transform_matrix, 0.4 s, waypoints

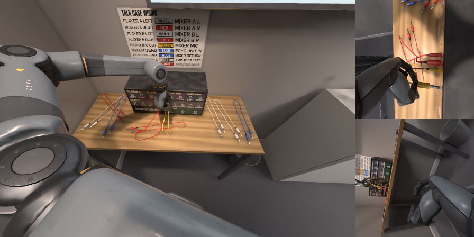R 81 -142 731, 21 96 19, 87 -10 -48, 12, tips 18 26 108, 26 66 109, 6 44 75, -13 40 67. L 541 235 964, 51 -43 -75, 67 -35 66, 0, tips 16 -35 108, 24 -50 109, 6 -44 67, -13 -42 60. Base. Head 21 52. Camera 120 27 1440, 57 22 -79, 36 -93 0
right matrix: 0.441 0.872 0.211 0.081 -0.265 -0.098 0.959 -0.142 0.857 -0.479 0.188 0.731; gripper: 0.012; thumb: 0.018 0.026 0.108; index: 0.026 0.066 0.109; middle: 0.006 0.044 0.075; ring: -0.013 0.040 0.067
left matrix: 0.546 0.668 0.506 0.541 0.830 -0.351 -0.432 0.235 -0.111 0.656 -0.747 0.964; gripper: 0.000; thumb: 0.016 -0.035 0.108; index: 0.024 -0.050 0.109; middle: 0.006 -0.044 0.067; ring: -0.013 -0.042 0.060
base: 0.000 0.000 0.000
head: 0.367 0.909

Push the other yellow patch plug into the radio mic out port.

right gripper: 0.013; thumb: 0.017 0.026 0.108; index: 0.025 0.067 0.109
left matrix: 0.538 0.673 0.507 0.541 0.836 -0.351 -0.422 0.237 -0.106 0.651 -0.752 0.966; thumb: 0.018 -0.042 0.105; index: 0.024 -0.044 0.105; middle: 0.006 -0.045 0.065; ring: -0.013 -0.042 0.058
head: 0.365 0.909
